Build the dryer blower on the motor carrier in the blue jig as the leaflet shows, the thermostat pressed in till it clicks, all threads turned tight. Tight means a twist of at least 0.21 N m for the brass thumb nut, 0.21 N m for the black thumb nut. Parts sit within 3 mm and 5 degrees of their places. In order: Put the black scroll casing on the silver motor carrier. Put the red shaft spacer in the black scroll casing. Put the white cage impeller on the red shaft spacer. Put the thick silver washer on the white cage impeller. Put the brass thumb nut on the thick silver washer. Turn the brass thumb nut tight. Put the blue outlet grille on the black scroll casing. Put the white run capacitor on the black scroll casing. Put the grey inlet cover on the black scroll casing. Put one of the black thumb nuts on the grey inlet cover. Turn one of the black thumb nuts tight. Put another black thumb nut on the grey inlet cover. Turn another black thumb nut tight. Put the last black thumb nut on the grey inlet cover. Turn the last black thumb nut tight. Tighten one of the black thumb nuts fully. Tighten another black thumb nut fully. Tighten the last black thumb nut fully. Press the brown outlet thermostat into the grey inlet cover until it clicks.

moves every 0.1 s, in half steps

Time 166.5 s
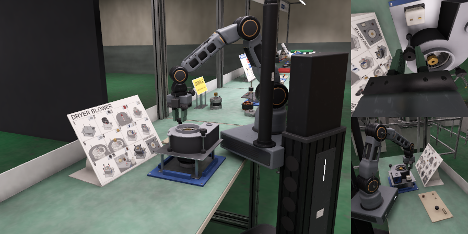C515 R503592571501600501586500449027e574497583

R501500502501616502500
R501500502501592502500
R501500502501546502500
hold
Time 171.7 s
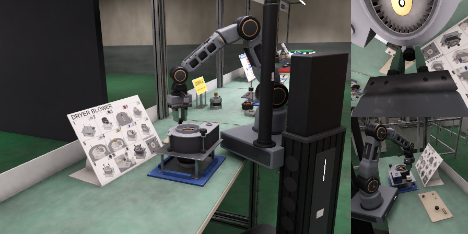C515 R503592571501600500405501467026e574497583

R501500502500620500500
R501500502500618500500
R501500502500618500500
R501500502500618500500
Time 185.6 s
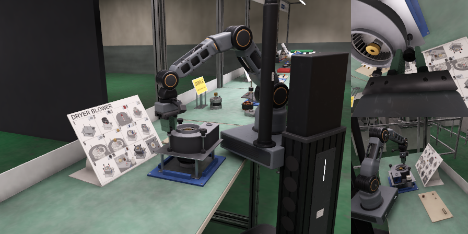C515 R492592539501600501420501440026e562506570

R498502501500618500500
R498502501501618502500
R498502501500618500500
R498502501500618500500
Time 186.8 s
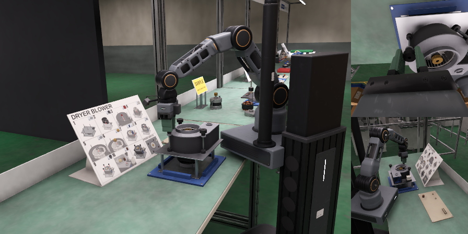C515 R491592539501600501542499591026e562506570

R500502500500618500500
R500502500500620500500
R500502500500620500500
R500502500500618500500
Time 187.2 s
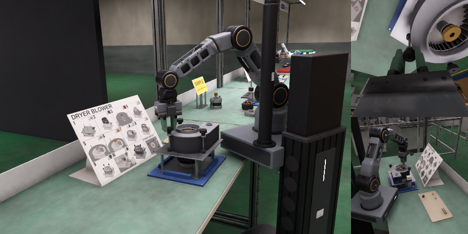C515 R491592539501600500593499536026e562506570

R500502500500618500500
R500500500500618500500
R500500500500620500500
R500502500500612500500
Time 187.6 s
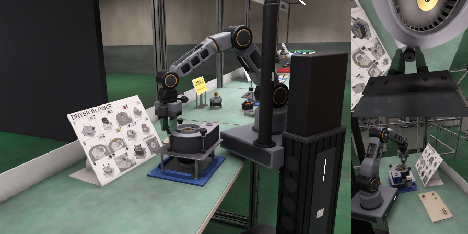C515 R492592539500600500581500441026e562506570

R498500501500568500500
R498500501500524500500
hold
hold
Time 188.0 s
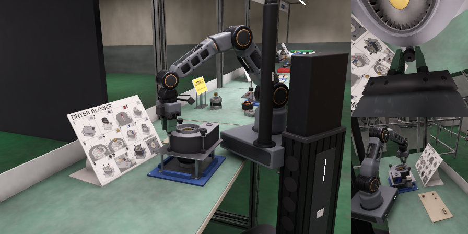C515 R492592539500600500559500419026e562506570

R498500501500500500512
hold
hold
hold
R500500500
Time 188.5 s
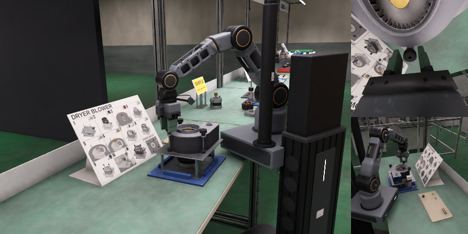C515 R491592539500600500559500419038e562506570

hold
R500500500500490500500
R500498500500450500500
R500494500500406500500
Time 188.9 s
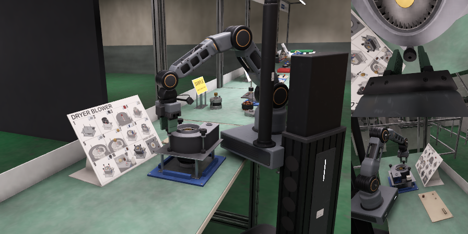C515 R491592539500600500571500429038e562506570

R500494500500386500500
R500498500500382500500
R500500500500382500500
R500500500500380500500
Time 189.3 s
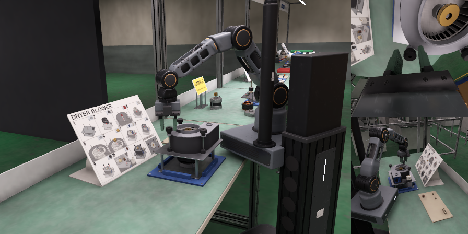C515 R491592539501600501600499497038e562506570

R500500500500380500500
R500500500500382500500
R500500500500382500500
R500500500500382500500
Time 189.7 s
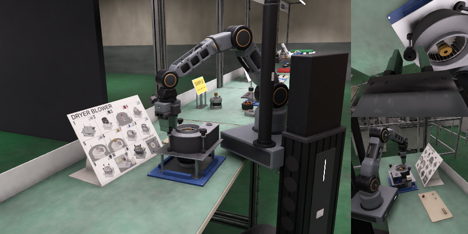C515 R491592539500600501556499583038e562506570

R500500500500382500500
R500500500500382500500
R501500502500380500500
R501500502502382499500
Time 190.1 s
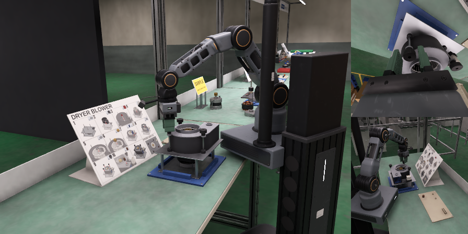C515 R491592539500600500481500598038e562506570

R500500500502382499500
R501500497500382500500
R502500499500382500500
R501498502500380500500
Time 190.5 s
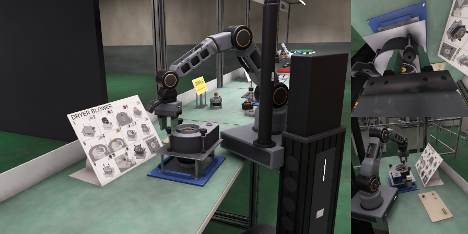C515 R491592539500600501412500548038e562506570

R500498500500382500500
R500500500500384500500
R500500500500382500500
R500500500500382500500
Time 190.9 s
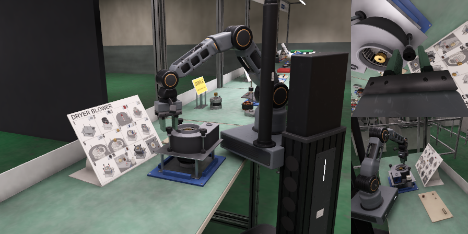C515 R491592539500600501412501452038e562506570

R500500500500380500500
R500500500500382500500
R501500502500380500500
R501500502500388500462
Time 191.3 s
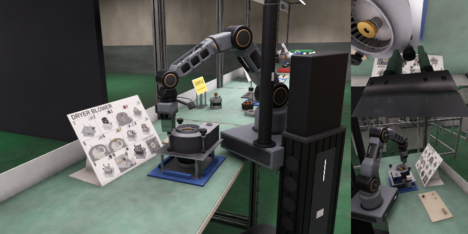C515 R491592539500600501483501402038e562506570

R500500500500430500500
hold
hold
R500498500500500500500
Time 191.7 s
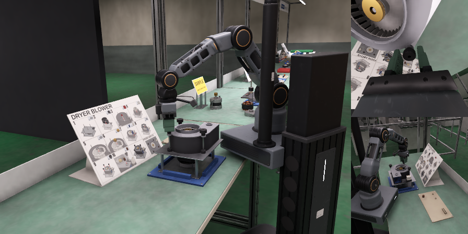C515 R491592539500600501513501401036e562506570

hold
hold
hold
R500498500500508500500
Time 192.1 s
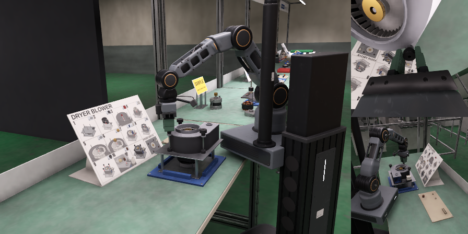C515 R491592539500600501513501401026e562506570

R500500500500550500500
R500500500500594500500
R500500500500614500500
R500500500500618500500
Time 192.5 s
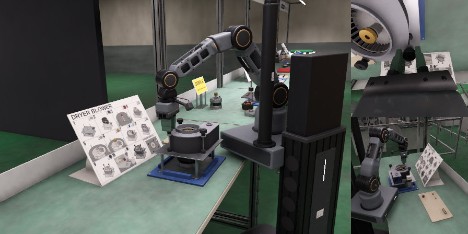C515 R491592539501600501447501415026e562506570

R500500500500618500500
R500500500500620500500
R500500500500618500500
R499500498500618500500
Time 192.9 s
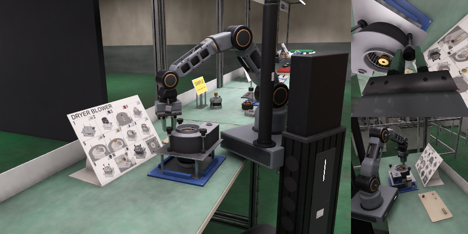C515 R492592539501600501401501487026e562506570

R499500498500618500500
R499500498500620500500
R497500499500618500500
R497500499500618500500
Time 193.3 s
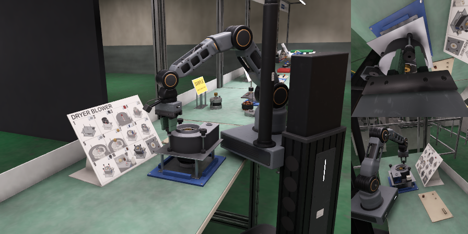C515 R492592539501600501428500569026e562506570

R497500499500618500500
R497500499500618500500
R497500499500620500500
R497500499500618500500
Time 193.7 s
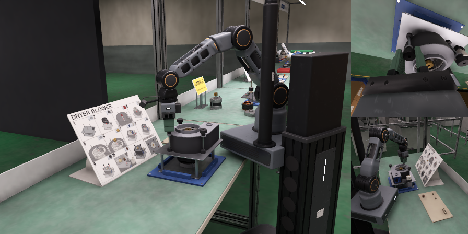C515 R492592539501600501508499600026e562506570

R497500499500620500500
R498500501500620500500
R498500501500620500500
R498500501500620500500
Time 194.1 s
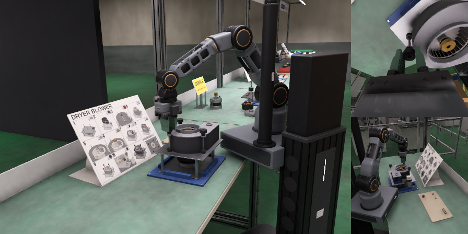C515 R492592539501600500583499556026e562506570

R498500501500618500500
R498500501500618500500
R498500501500618500500
R499500503500618500500
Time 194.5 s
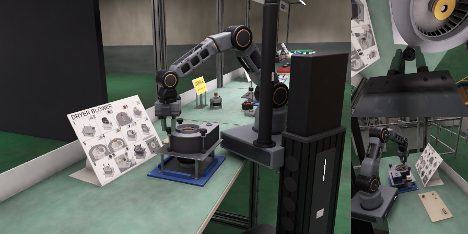C515 R491592539501600500596499471026e562506570

R499500503500618500500
R499500503502612499500
R501498502502570499500
hold
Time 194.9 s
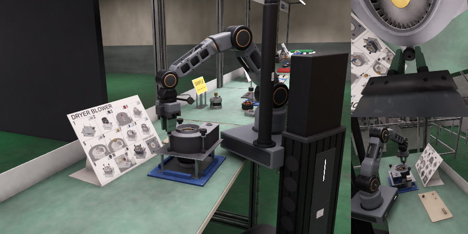C515 R491592539501600500560500420026e562506570

R500498500500504500500
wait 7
R501496502500500500512
hold
hold
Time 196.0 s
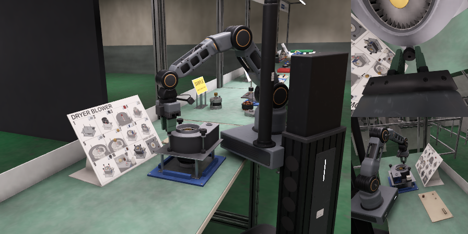C515 R491592539501600500559500419026e562506570

hold
hold
R500502500
R500502500500472500500
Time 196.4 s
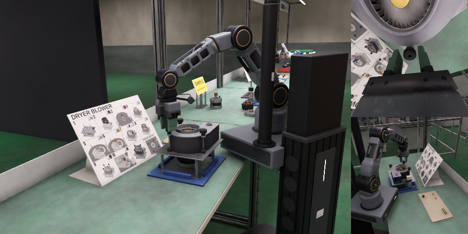C515 R491592539501600501559500419038e562506570

R500500500500426500500
R500500500500394500500
R500500500500382500500
R500500500500382500500
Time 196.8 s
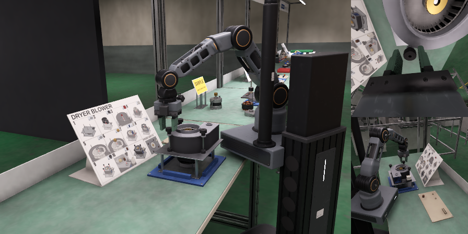C515 R491592539501600501597500476038e562506570

R500500500500382500500
R500500500500382500500
R500500500500382500500
R500500500500382500500
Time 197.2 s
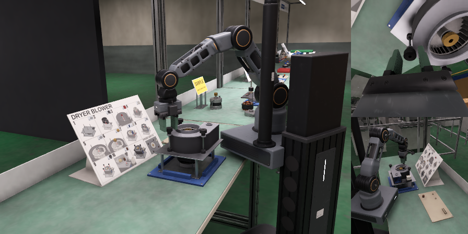C515 R491592539500600501580499559038e562506570

R500500500500380500500
R501500502500382500500
R501498502500382500500
R500498500500380500500
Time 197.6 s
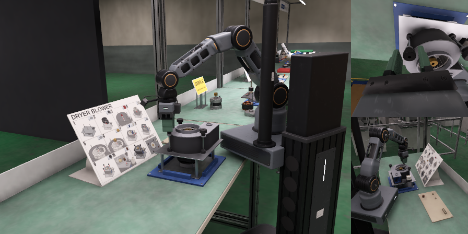C515 R491592539500600500503500600038e562506570

R502500499502382499500
R502500499502382499500
R500500500500382500500
R498500501499382498500
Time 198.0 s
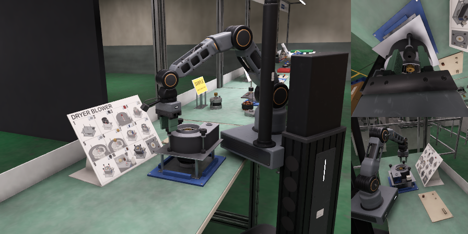C515 R491592539500600501424500565038e562506570

R500500500500382500500
R500500500500382500500
R501500502500380500500
R500500500500382500500
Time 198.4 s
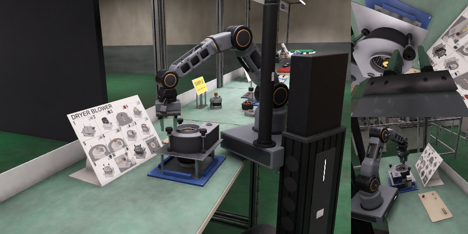C515 R491592539501600501402501482038e562506570

R500500500500382500500
R500498500500382500500
R500500500500384500500
R500500500500380500500
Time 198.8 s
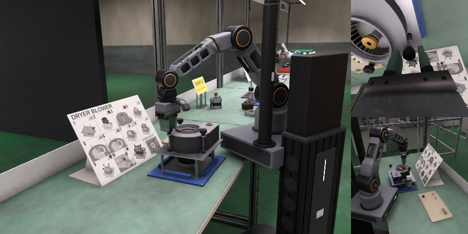C515 R491592539501600501451501413038e562506570

R502500499500380500500
R500500500500408500462
R500500500500454500500
hold
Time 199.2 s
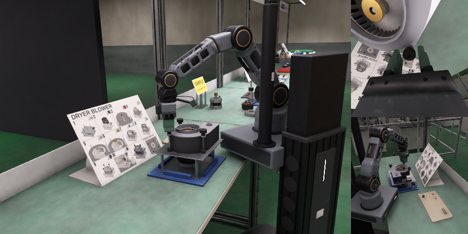C515 R491592539500600501513501401034e562506570

hold
hold
hold
R500498500500526500500
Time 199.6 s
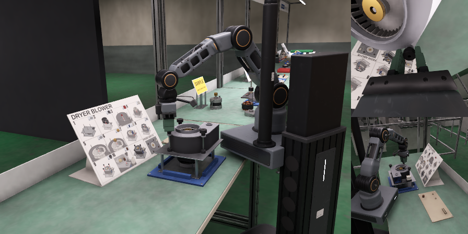C515 R491592539500600501513501401027e562506570

R500498500500574500500
R500498500500608500500
R500498500500616500500
R500498500500618500500
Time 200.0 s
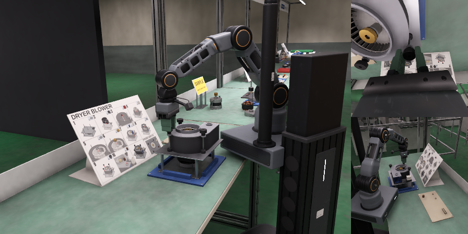C515 R491592539501600501447501415027e562506570

R500498500500618500500
R499498498501620502500
R499498498501620502500
R499498498500618500500
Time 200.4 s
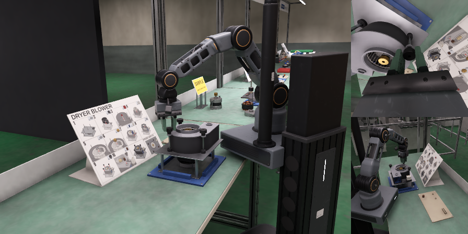C515 R492592539501600501401501487027e562506570

R499498498500620500500
R499498498501618502500
R497498499501618502500
R497498499501618502500
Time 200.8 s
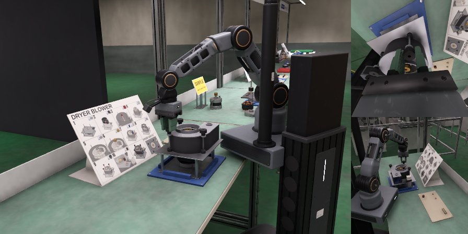C515 R492592539501600501428500569027e562506570

R497498499501620502500
R497498499501618502500
R497498499501618502500
R496498500501618502500
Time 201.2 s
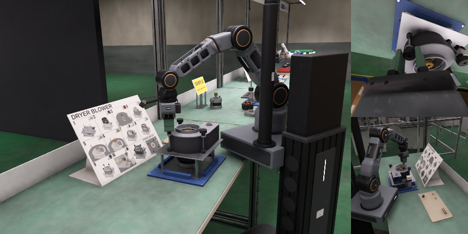C515 R492592539501600500498500600027e562506570

R496498501503618501500
R496498501503620501500
R496498501503618501500
R498498501503620501500
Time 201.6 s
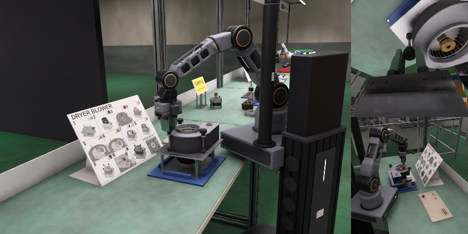C515 R492592539501600500583499556027e562506570

R498498501501620502500
R498498501500620500500
R499498503500618500500
R499498503500618500500
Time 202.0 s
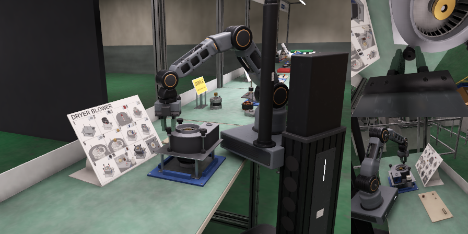C515 R491592539501600501596499471027e562506570

R499498503500618500500
R501498502500592500500
R501498502500546500500
hold
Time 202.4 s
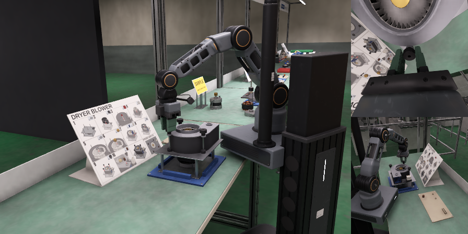C515 R491592539501600500559500420027e562506570

hold
R501498502500500500511
hold
hold
hold
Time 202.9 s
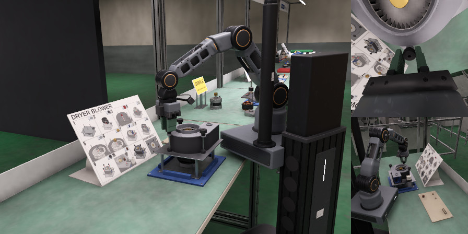C515 R491592539501600500559500419033e562506570

hold
hold
R500500500500492500500
R500500500500452500500
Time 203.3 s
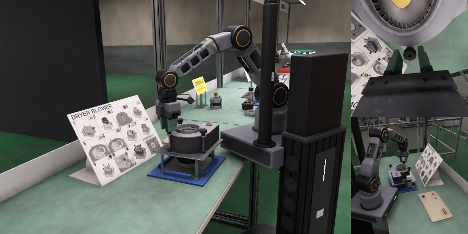C515 R491592539501600500564500423038e562506570

R500500500500410500500
R500500500500392500500
R500500500500388500500
R500500500500388500500
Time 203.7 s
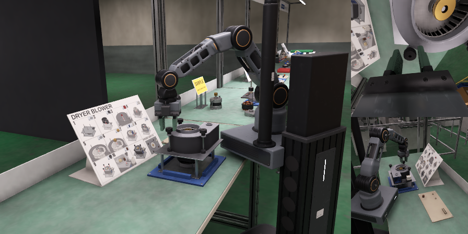C515 R491592539501600501600499493038e562506570

R500500500500386500500
R500500500500388500500
R500500500500388500500
R500500500500388500500
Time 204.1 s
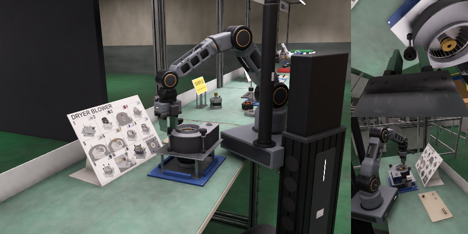C515 R491592539500600501572499570038e562506570

R500500500500388500500
R501500502500388500500
R503500501500386500500
R502500499500388500500
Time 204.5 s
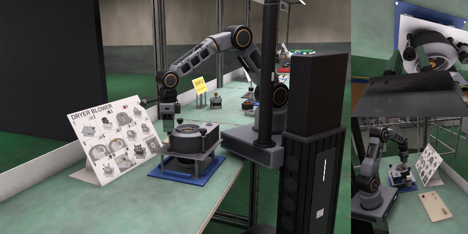C515 R491592539500600501495499600038e562506570

R500498500502388499500
R500500500502388499500
R500500500499394498492
R500500500499434498500
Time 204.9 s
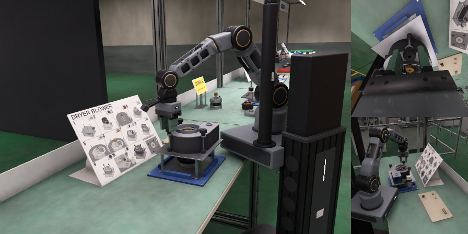C515 R491592539501600501426500568037e562506570

R500500500500476500500
R500500500501496502492
R500498500500500500492
hold
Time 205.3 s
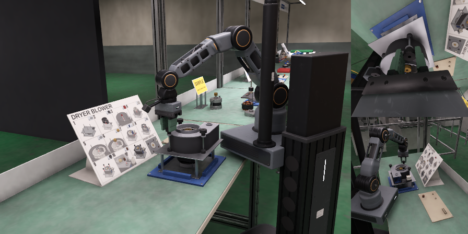C515 R491592539501600501423500564027e562506570

R500498500500508500500
R500500500500544500492
R500500500501582502500
R500500500501598502500
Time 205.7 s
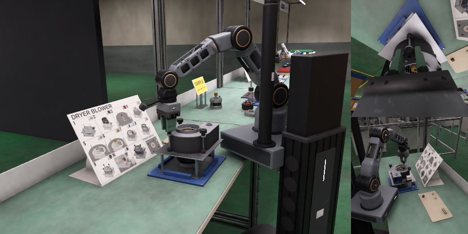C515 R491592539501600501447500585026e562506570

R500500500500602500500
R500500500500602500500
R500500500500602500500
R500500500501602502500
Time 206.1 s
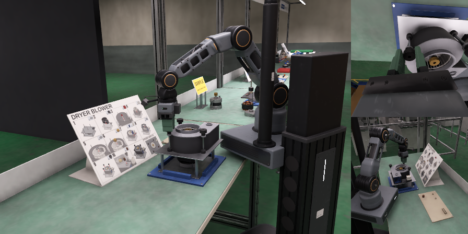C515 R491592539501600501530499595026e562506570

R500498500501602502500
R500500500500602500500
R500500500500602500500
R500500500500602500500
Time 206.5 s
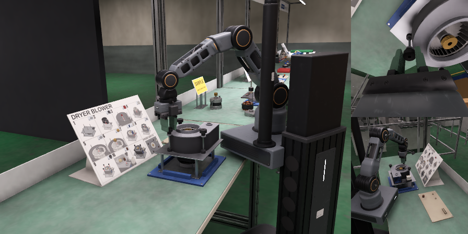C515 R491592539500600501588499548026e562506570

R499500498500598500500
R499500498500582500500
R499500498500564500500
R499500498500554500500
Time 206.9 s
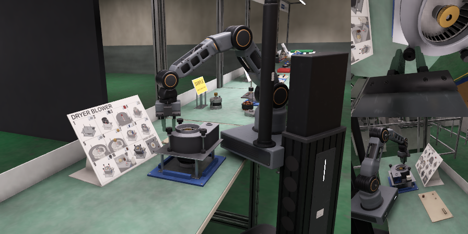C515 R492592539501600501600499499026e562506570

R497500499500552500500
R498500501500552500500
R498498501500550500500
R498498501500536500500
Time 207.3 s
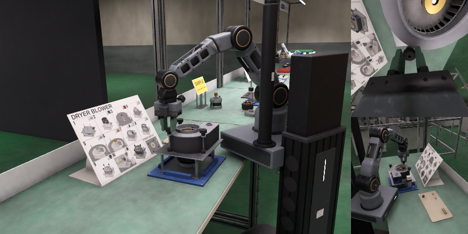C515 R492592539501600501593499463027e562506570

R500498500500520500500
R498498501501512502500
R500500500501510502500
R500500500500508500500
